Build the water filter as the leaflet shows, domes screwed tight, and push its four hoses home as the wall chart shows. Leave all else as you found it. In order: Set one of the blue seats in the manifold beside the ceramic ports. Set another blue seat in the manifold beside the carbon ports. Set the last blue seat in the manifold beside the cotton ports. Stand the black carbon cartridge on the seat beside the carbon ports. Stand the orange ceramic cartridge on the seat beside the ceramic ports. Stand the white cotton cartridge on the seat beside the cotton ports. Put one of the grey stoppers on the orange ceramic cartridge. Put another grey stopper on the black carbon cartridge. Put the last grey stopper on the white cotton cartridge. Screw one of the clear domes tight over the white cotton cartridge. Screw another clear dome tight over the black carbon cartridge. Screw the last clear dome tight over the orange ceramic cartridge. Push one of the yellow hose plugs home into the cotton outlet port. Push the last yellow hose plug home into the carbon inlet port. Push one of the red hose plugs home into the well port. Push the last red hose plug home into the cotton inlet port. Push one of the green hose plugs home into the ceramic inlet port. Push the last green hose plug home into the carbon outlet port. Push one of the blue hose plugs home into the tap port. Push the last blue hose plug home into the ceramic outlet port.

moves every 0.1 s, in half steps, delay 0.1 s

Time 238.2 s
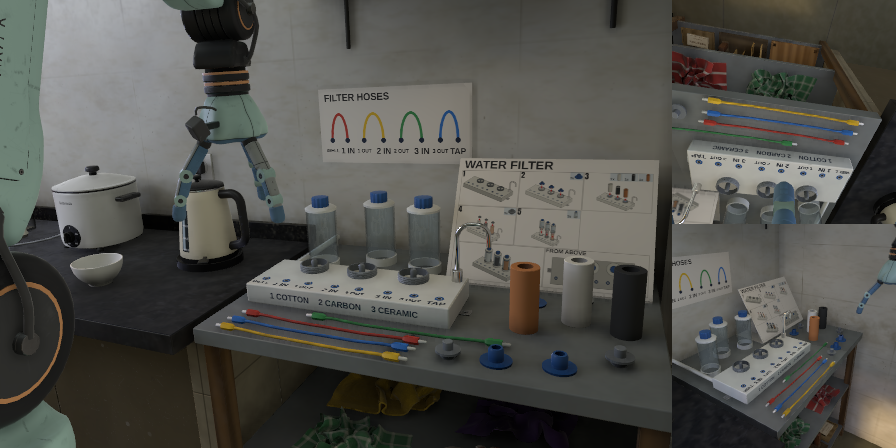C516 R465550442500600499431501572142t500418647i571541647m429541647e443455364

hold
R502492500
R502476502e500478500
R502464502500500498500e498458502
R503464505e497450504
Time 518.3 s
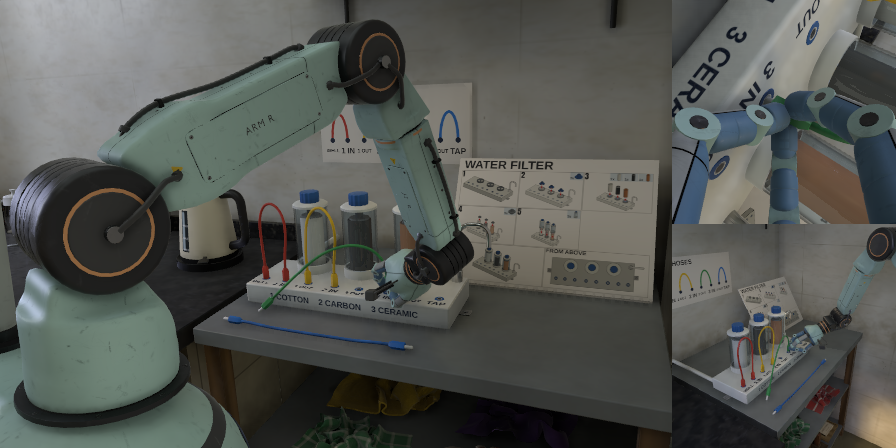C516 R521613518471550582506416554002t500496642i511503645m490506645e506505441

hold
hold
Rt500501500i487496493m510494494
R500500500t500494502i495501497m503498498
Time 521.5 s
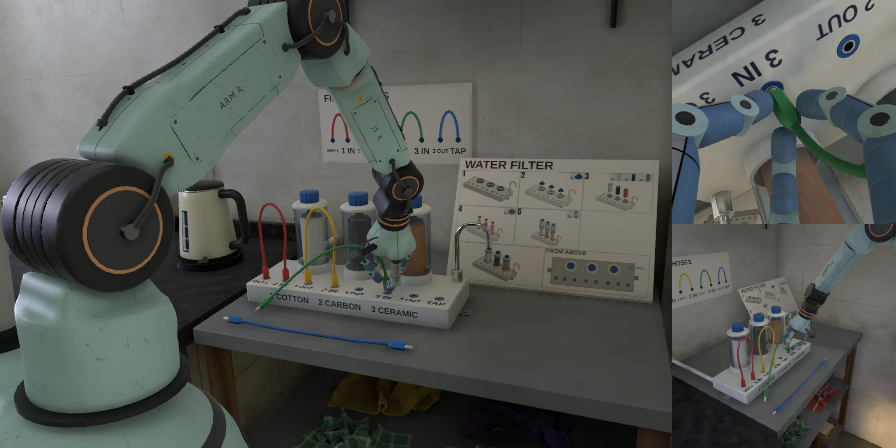C516 R521611521493591540485459590017t500484647i514509647m485509647e489491448

Rt500505500i499499500m505497500
Rt500505500m505497500
Rt500501499
Rt500509495i486492493m511493493
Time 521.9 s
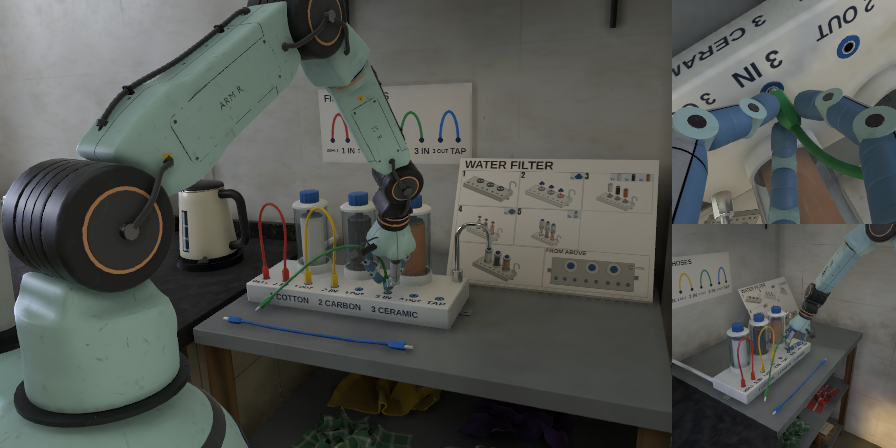C516 R521611521493591540485459590012t500488647i514508648m488507648e489490448

Rt500515491i477487486m519489487
Rt500517491i476486485m520488486
Ri478488485m520490486
R502502500i479488486
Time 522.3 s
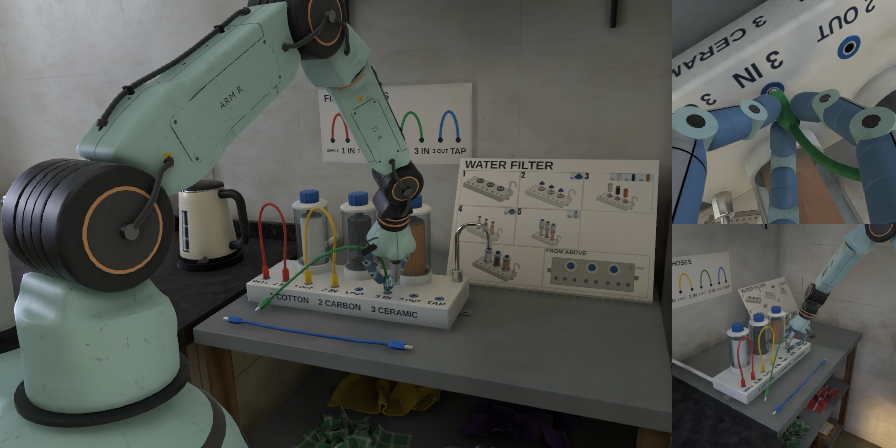C516 R521611520493591540485459590008t500489646i512507647m490505646e489491448

R502506502
R500514502t500516491i477487485m521489486
R500520502t500518489i475485482m523487483
R500526502t500520488i473483479m526485480
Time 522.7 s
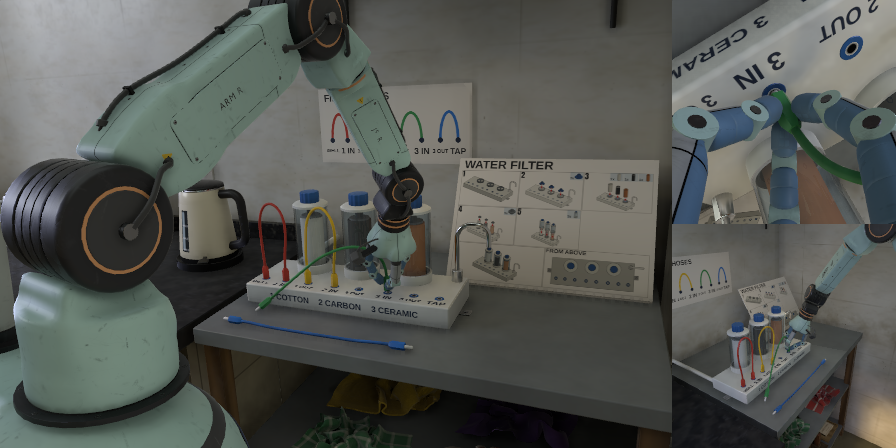C516 R521612521493591541485459590008t500490645i511508647m490506646e489491448

R500530502i472481477m527484478
R499534504t500520488i472482478
R499528504m527484479
R499526506498500500500
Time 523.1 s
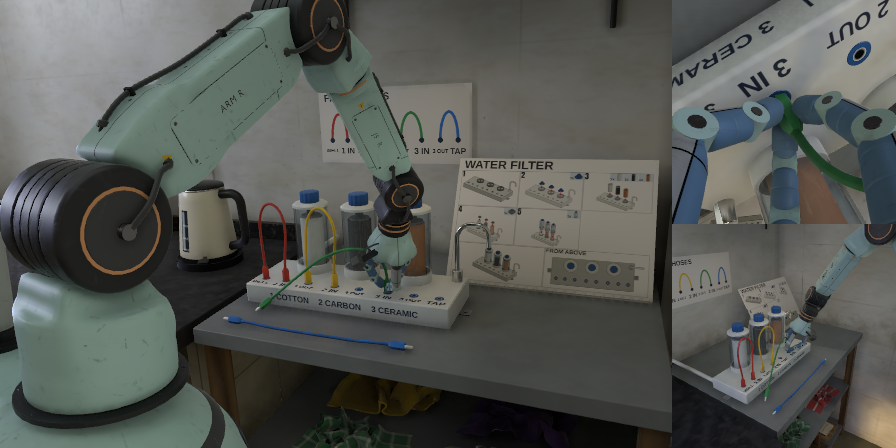C516 R521614520493591541485458590007t500492644i511509646m490507646e490493449

R499520506
R499514506
R499508504
R499504504
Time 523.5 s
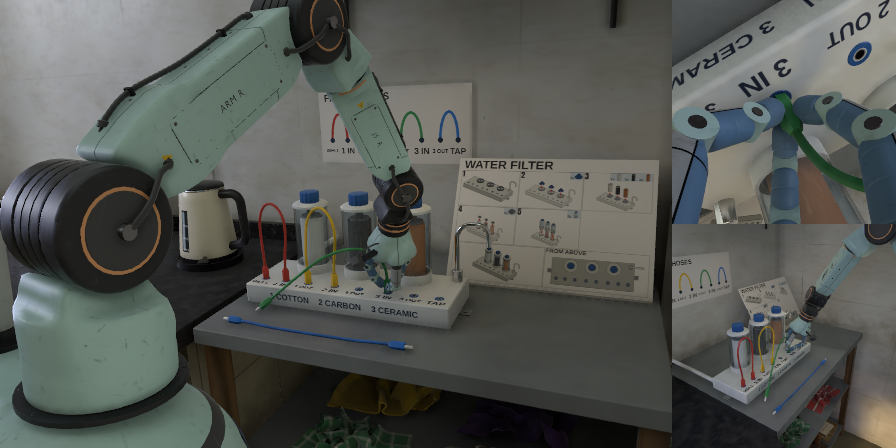C516 R521613520493591540484459590007t500491645i511509646m490507646e489492449

hold
hold
R499502504
R499498504
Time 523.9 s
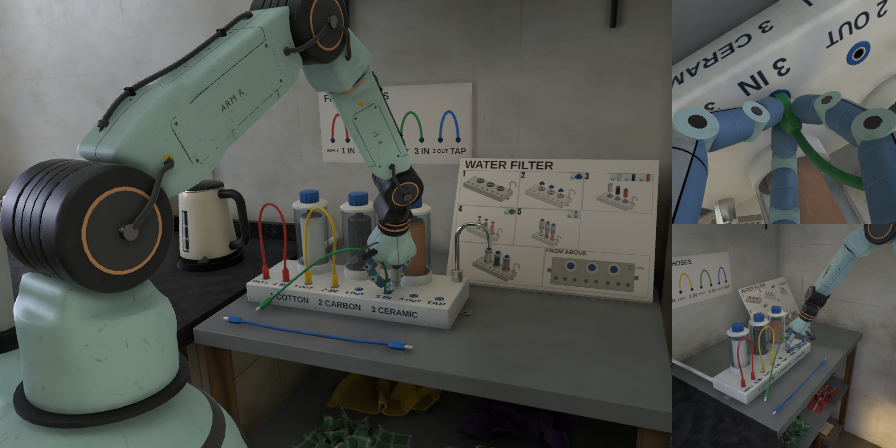C516 R521613520493591540485459590007t500491645i511508646m490506646e489492449

R499498504
hold
hold
R500498502t500511494i485491491m515492491
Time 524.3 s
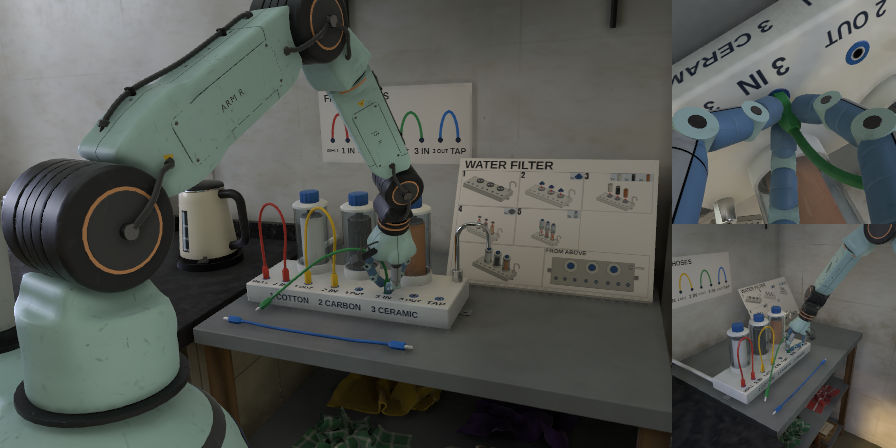C516 R521613520493591540484460590007t500491645i511508646m489506646e489492449

Rt500501500i499500500m501500500
Rt500498500i502501500m498501500
Rt500496500i503502500m497502500
Rt500489499i509505499m492505499
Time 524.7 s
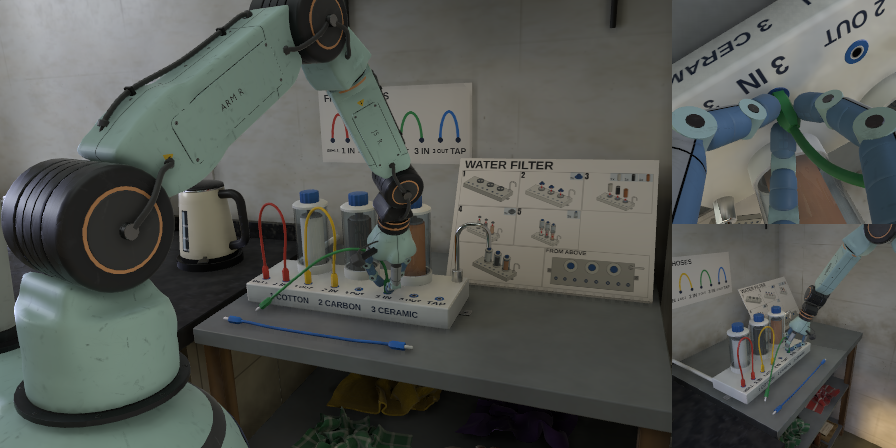C516 R521613521493591540484459590013t500487646i513509647m487507646e489492449

Rt500487500i509504500m491506500
Ri506502500m493504500
Rt500497501m497502501
hold
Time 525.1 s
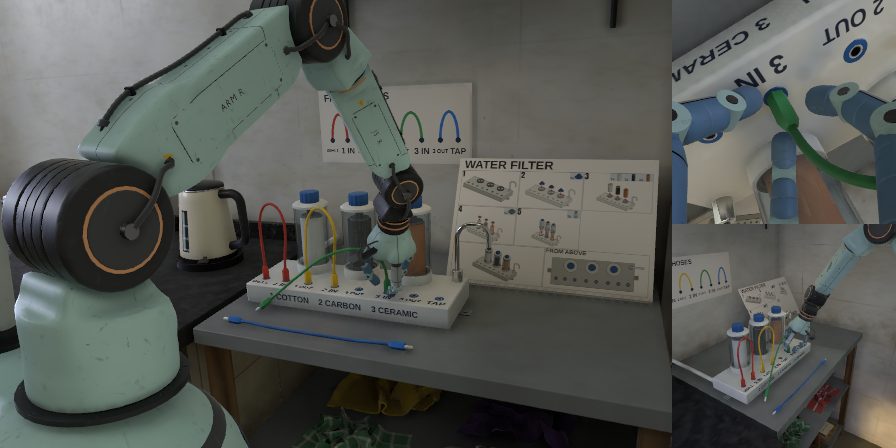C516 R521613521493591540484459590032t500475646i521512647m479512646e489492449

hold
R500500500
hold
R501488490
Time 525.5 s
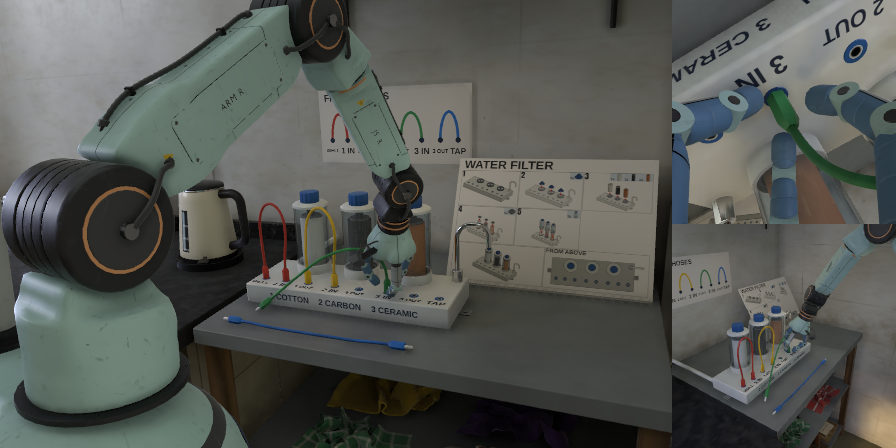C516 R521613521493591540484459590032t500476647i521512647m479512647e489492449

R504468474
R503460462500502502500
R499468453501504506500
R478480454500510512500
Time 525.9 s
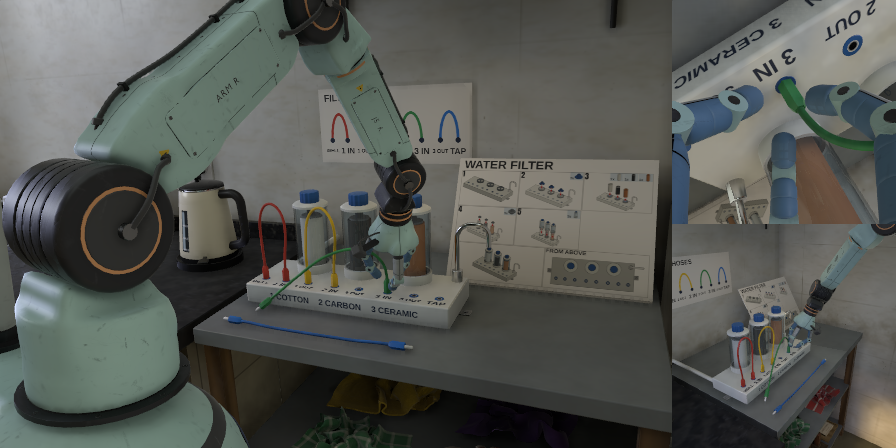C516 R521606513492591541487458590032t500476647i521512647m479512647e489484443

R450486456501516520500
R420490468502524531500
R399494486503530539500
R390500504500534544500
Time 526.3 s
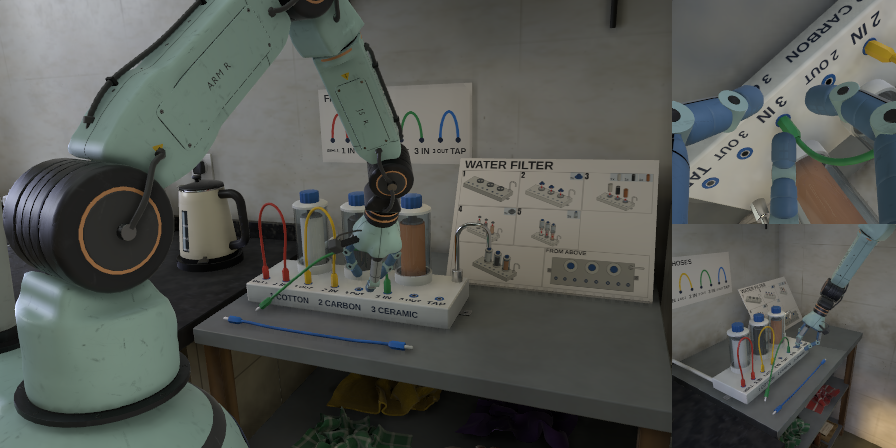C516 R505603507481588544511457590032t500476647i521512647m479512647e485478439

R388508518499538550500
R391514531496538554500
R395522540494534554500
R402534547493530549500
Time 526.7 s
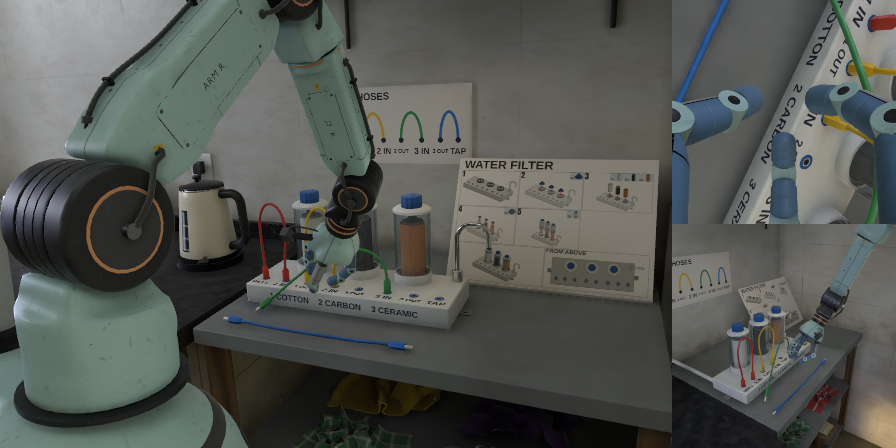C516 R484605511465580549546469583032t500476647i521512647m479512647e482479443

R413546554493528546500
R432550555495522538500
R453546546496514526500
R473532531498508516500
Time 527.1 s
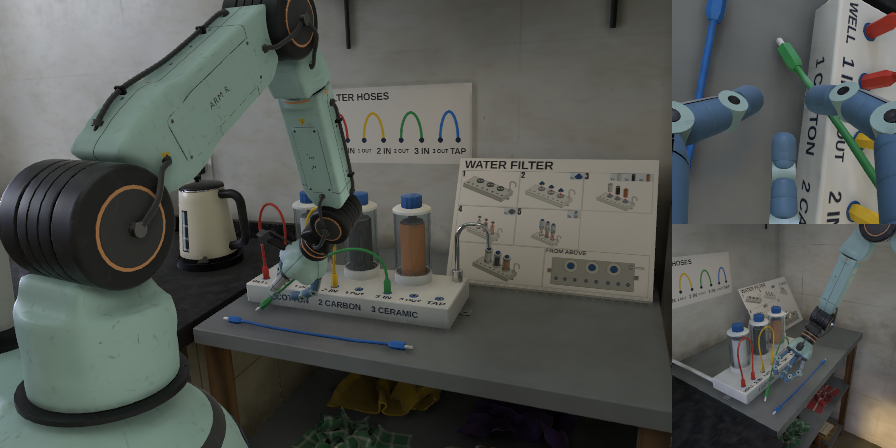C516 R466615523451570553567492574032t500476647i521512647m479512647e479493456

R490514513
hold
hold
R500502500
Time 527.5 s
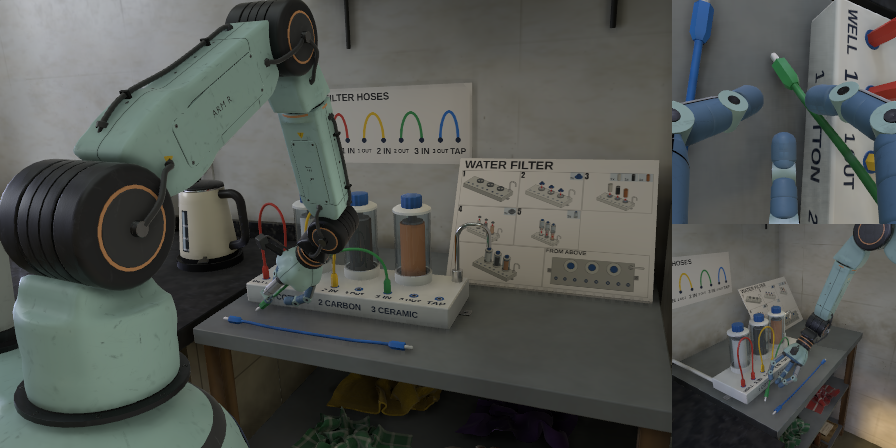C516 R464616525450568553569494573032t500476647i521512647m479512647e479495457

hold
hold
R500500502
hold
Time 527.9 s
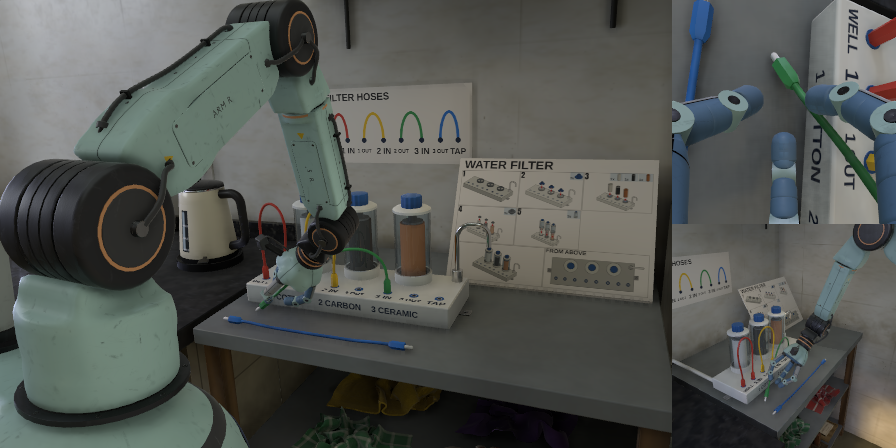C516 R464617525450568553569494573032t500476647i521512647m479512647e479496458

hold
hold
R483510504504504501500t500502499i497498499m504498498
R468518510508506499500t500506498i492495497m509495497
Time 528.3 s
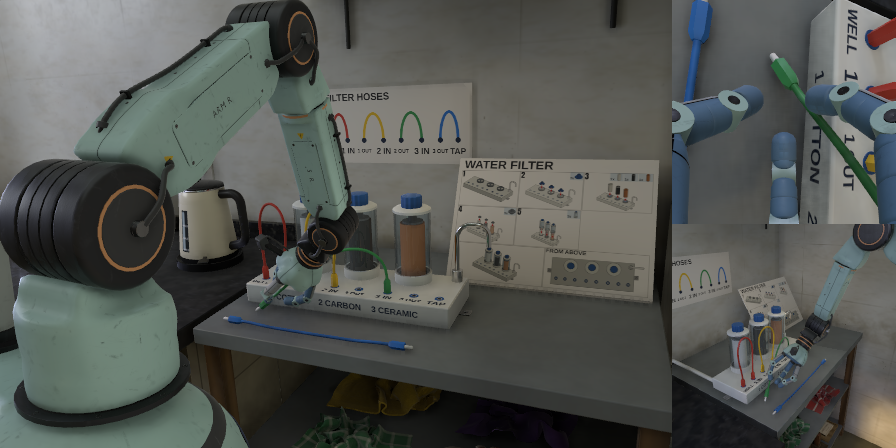C516 R463617525450568554569493572031t500477646i521512646m480512647e478496458

R469522518508504499500t500502499i497498499m504498499
R480522525t500505498i493496497m507496497
R488522527502502500500t500498502i503502502m496502502
R494516525t500498502
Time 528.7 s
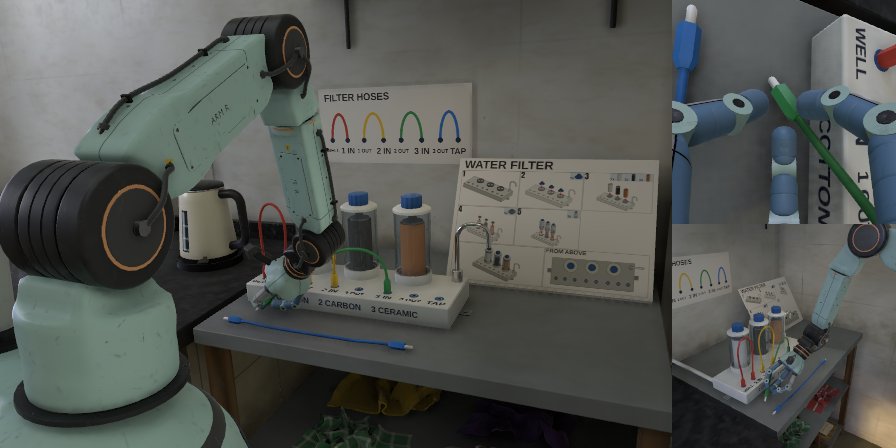C516 R458622530452566558571490570018t500481645i515508644m486508644e476501462

R498510516
Rt500499500
hold
hold
hold
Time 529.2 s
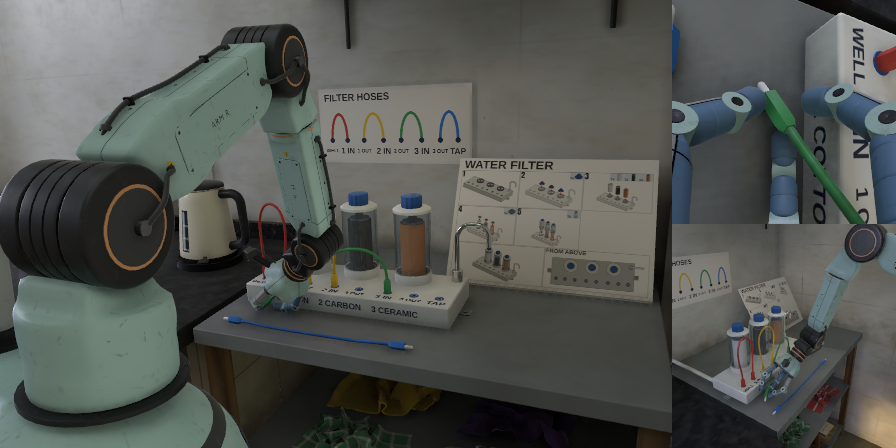C516 R458623532452565558571490570027t500478646i519511647m482510647e475503463

Rt500505500i496497500m504498500
hold
Rt500505500i495497500m505497500
Rt500505500i495498500m505497500
Rt500505500i495498500m505497500
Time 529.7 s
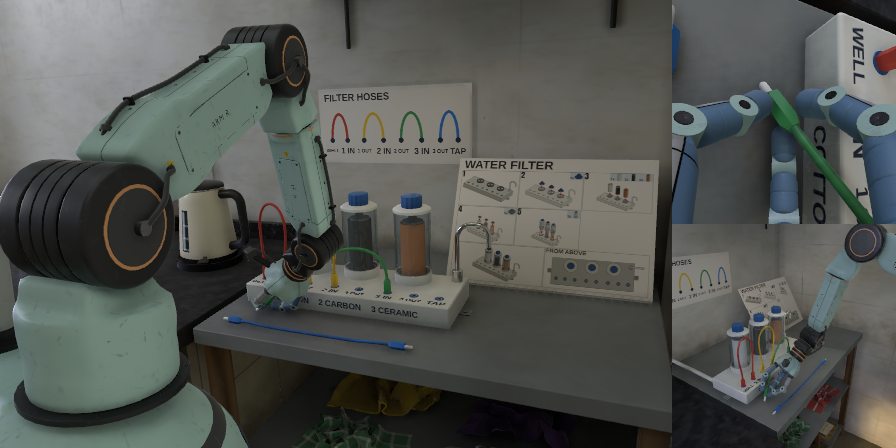C516 R458623532452565558571490570016t500484647i514508647m486508647e475503463

Rt500505500i495497500m505497500
Rt500501500i498499499m502499499
Rt500509495i487493492m513493492
Rt500517489i477487483m523487483
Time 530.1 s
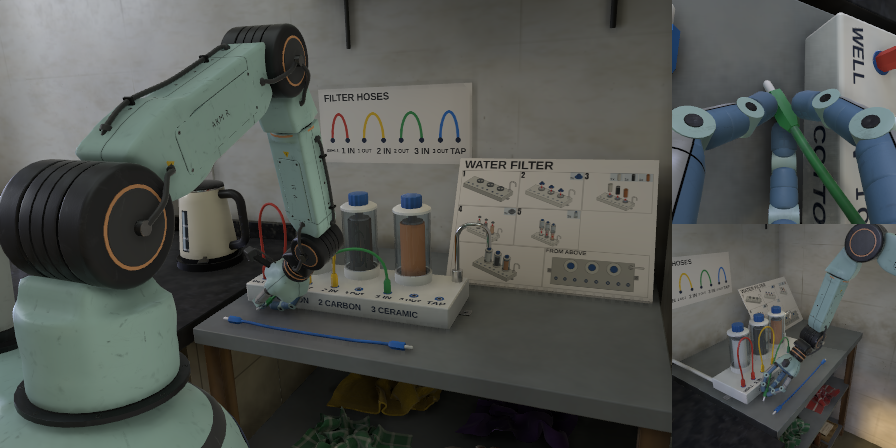C516 R458623532452565558571490570011t500487647i512507647m489506647e475503463

Rt500522486i472484478m528484478
R500498500
R500482498498500498500
R507464495496500497500i473485480
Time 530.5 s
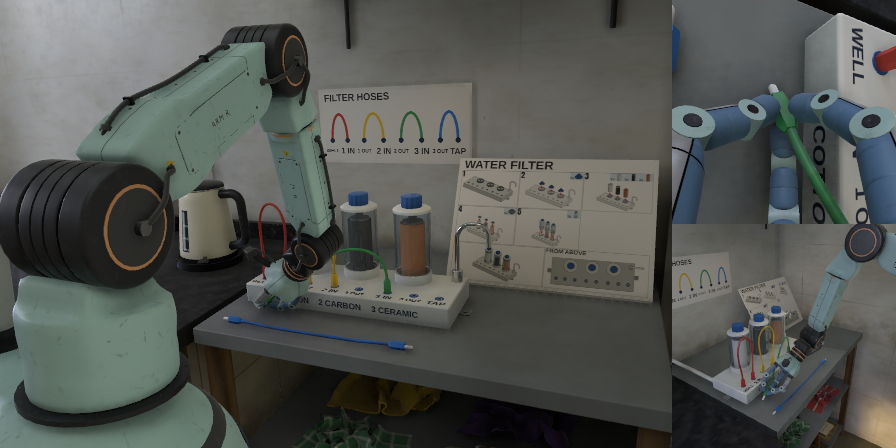C516 R458622532452566558571490570007t500488645i511506646m490505646e475501463

R525456483487502492500
R545458470478504485500
R560460464471508480500
R568464465465510475500
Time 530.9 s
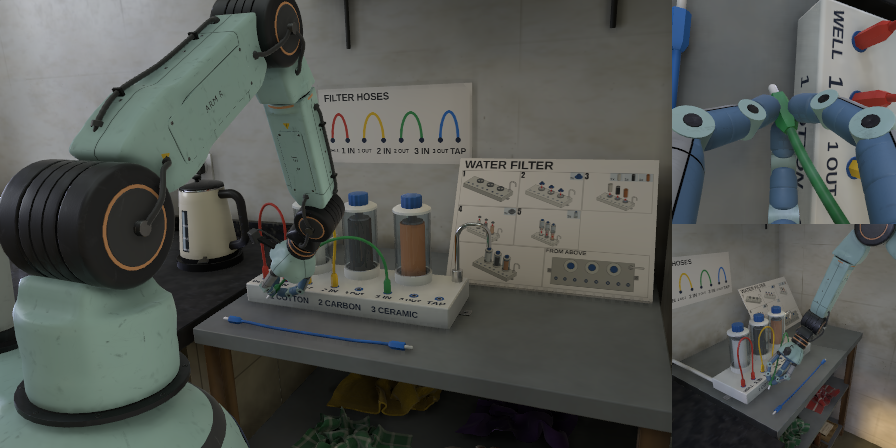C516 R467613526461578549572493569007t500488645i511506646m490505646e474489456

R567466471468510471500
R564470477472510472500
R561476481476512472500
R559480484480512471500
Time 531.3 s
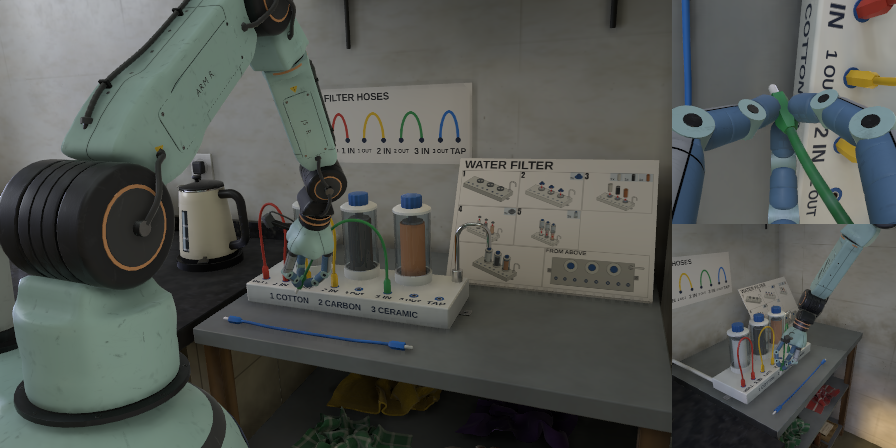C516 R481607520481592533576492564007t500488645i511506646m490505646e472481451

R558482488484512469500
R560484492486512470500
R565486497488514468500
R566490503490514468500
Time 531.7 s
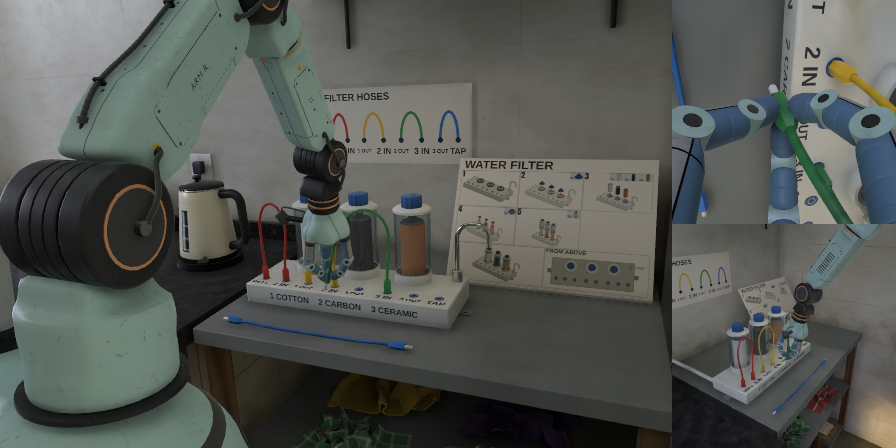C516 R495604518505597524579481559007t500488645i511505646m490505645e470478450

R560496521494512469500
R547504535496510473500i473487480m526486480
R524510546499508478500
R503516547501506482500
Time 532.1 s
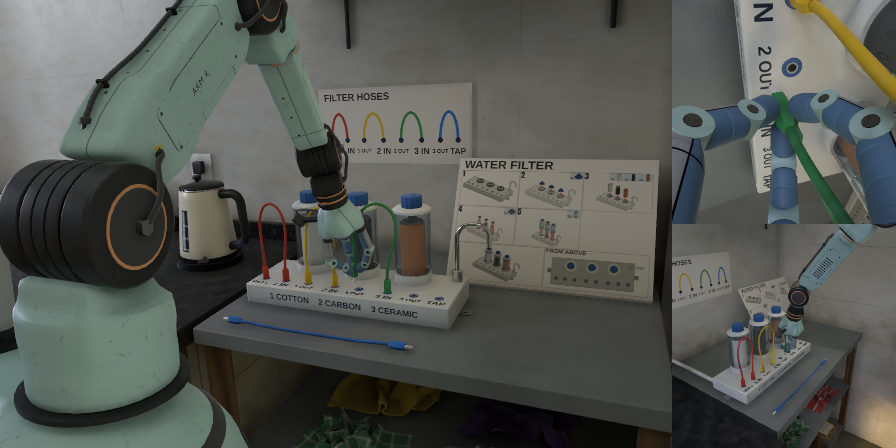C516 R506604524525595520578468554007t500488645i511506646m490505645e468483454

R498512530
R499504510
Ri473485480m526485480
hold
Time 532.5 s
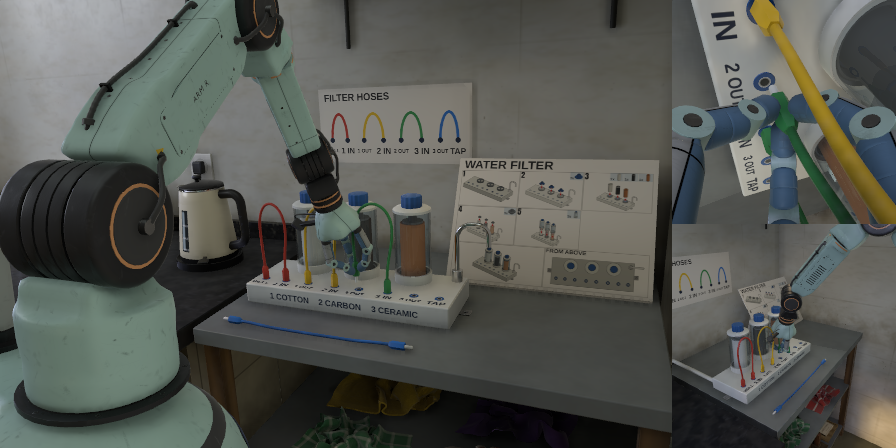C516 R505606528530593520577464552007t500488645i511506646m490505645e467486457

hold
hold
hold
R505512497498500500500
R507520495496500501500
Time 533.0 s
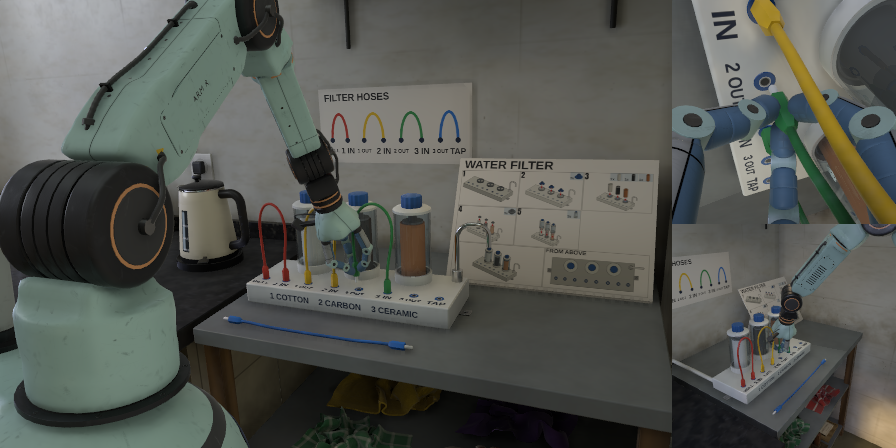C516 R505606528530593520577464553007t500488645i511505646m490505645e467486457

R507518497
R502510498
R500506500
R500506500
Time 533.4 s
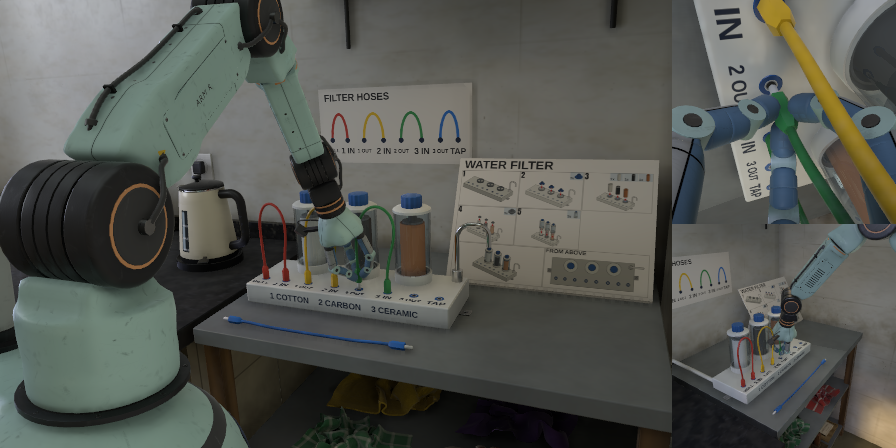C516 R506609528529594519577466553007t500488645i511505646m490505645e468489458

R500508500
R500510500
hold
hold
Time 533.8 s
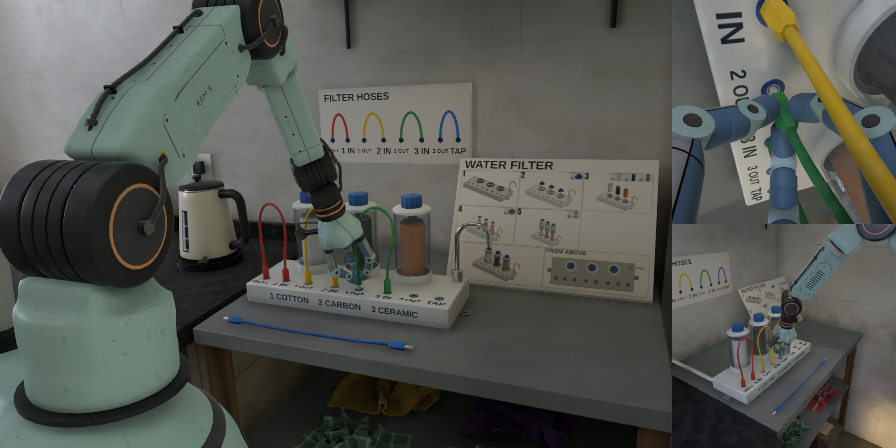C516 R506611528529594519577465553007t500489645i511506646m490505645e468489459

hold
R500512500
R500522500
R502528500
R502526500
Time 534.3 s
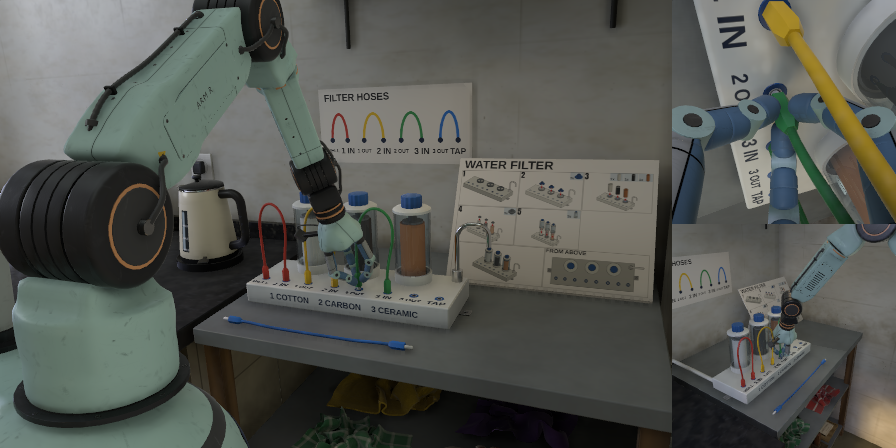C516 R506612528529594519577465553007t500489645i511506646m490506645e469491460

R502532500
R502532500
R502530500
hold
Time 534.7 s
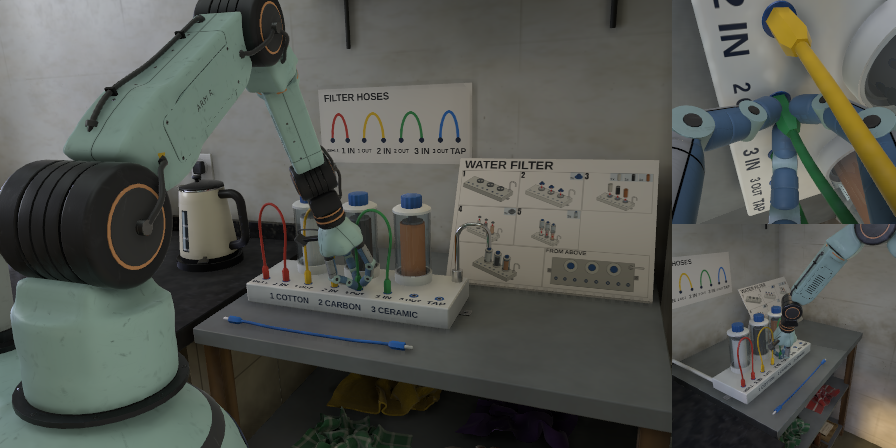C516 R506614528530594520577465553007t500490644i510507645m490507645e469492460

R504522501
R504516501
R502510500
R502506500
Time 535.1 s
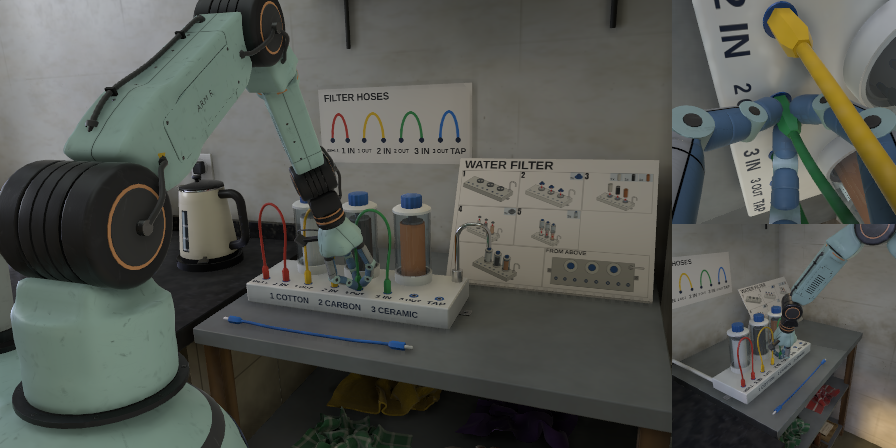C516 R506614527529594519577465553007t500490644i510507645m490507645e469491460

hold
hold
R502502500
R502498500
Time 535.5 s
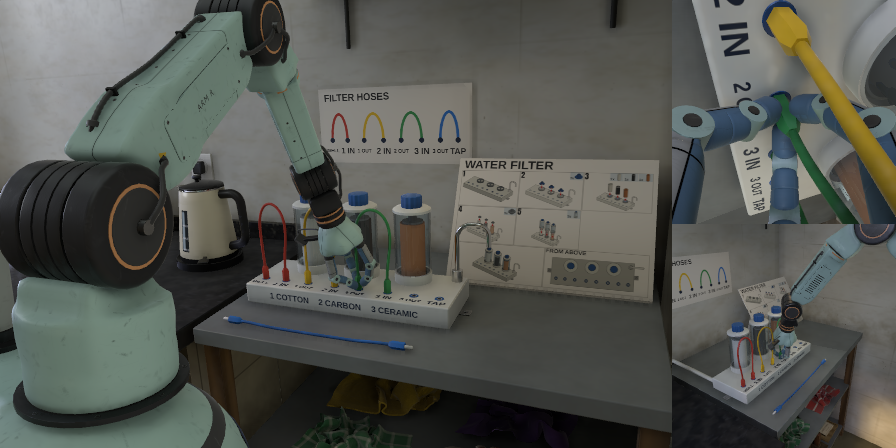C516 R506614528529594519577465553007t500490644i511506646m490506645e469491460

R502498500
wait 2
R500498500t500510494i485492491m514492491
Rt500501500i499500500m501500500
Rt500498500i502501500m498501500
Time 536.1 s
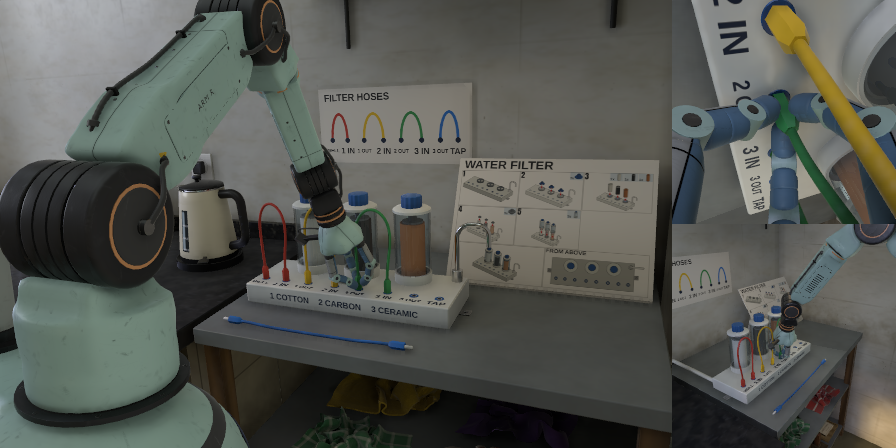C516 R506613528529594519577466553009t500488645i511506646m490506646e469491460

Rt500497500i503502500m497502500
Rt500494500i505504500m494504500
Rt500492500i506504500m494504500
Rt500494501i504503500
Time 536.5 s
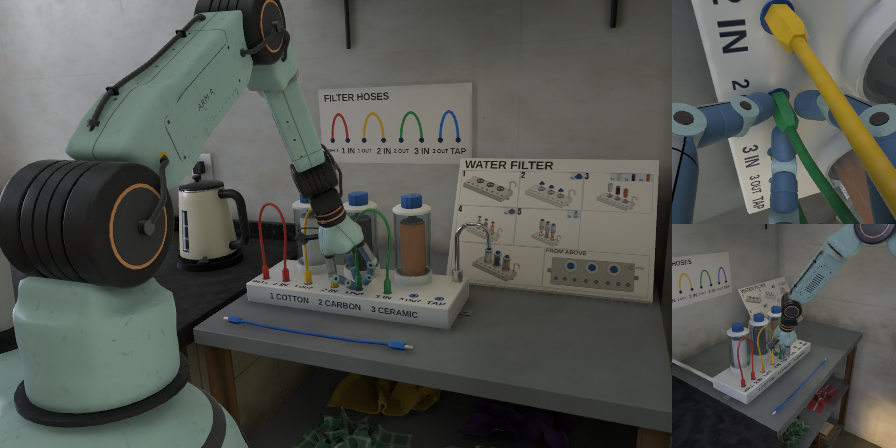C516 R506613528529594519577465553021t500482646i516509646m484509646e469491460

Rm497501501
hold
R500500500
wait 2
R493488493
R482470483
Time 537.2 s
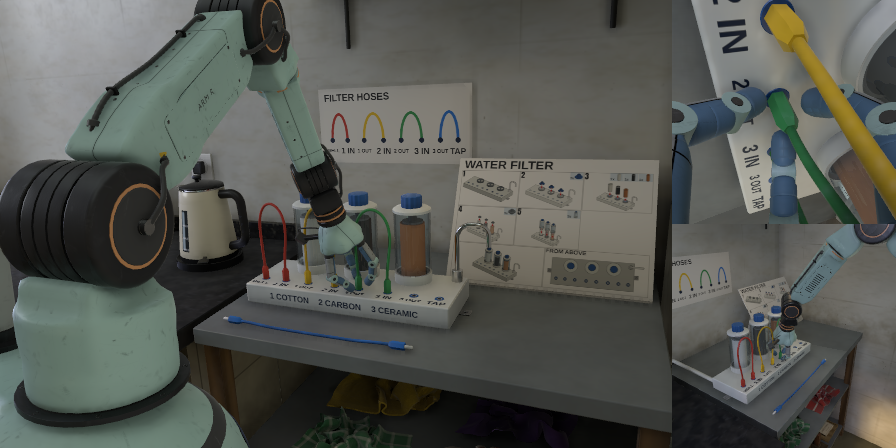C516 R506613527529594519577465553027t500478646i518511646m481511647e468490459

R479460475498496498500
R486464472495490495500
R499472465485478492500
R508476459476464486500
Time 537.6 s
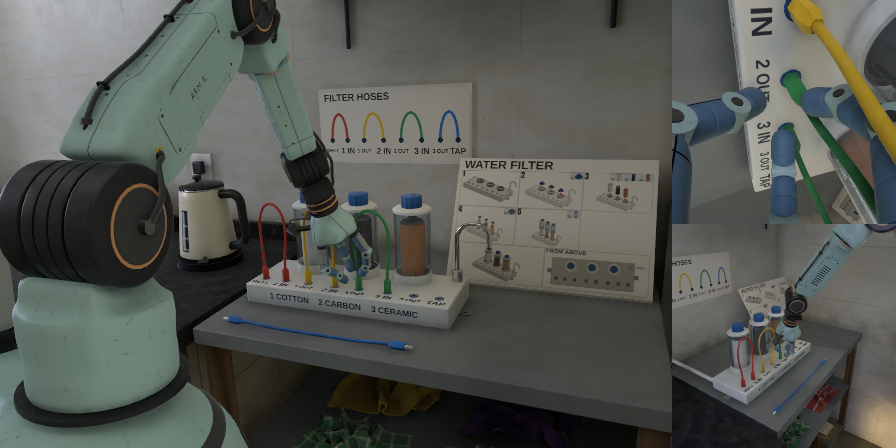C516 R503606523530594519575465556027t500478646i518511646m481511647e466483455

R513480451466450483500
R514484447458440482500
R514488447454436481500
R511494449452436483500
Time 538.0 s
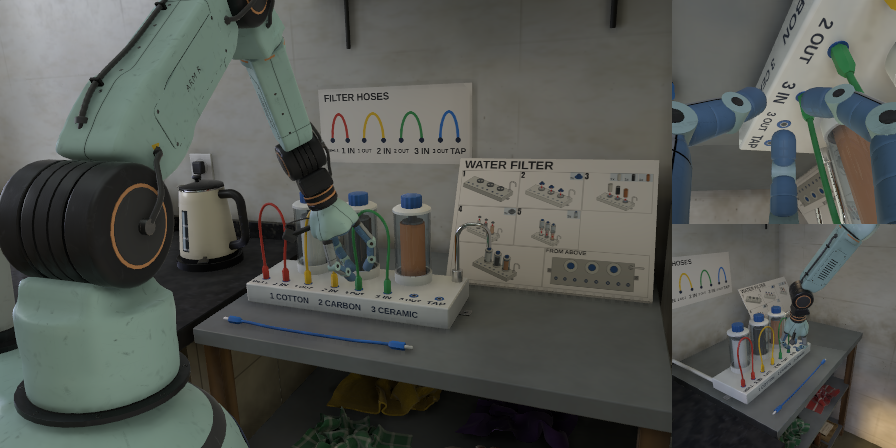C516 R506601511537592507539477589027t500478646i518511646m481511647e465478451

R511502453452436485500
R512508455449438489500
R514514458449440491500
R514522460449442493500
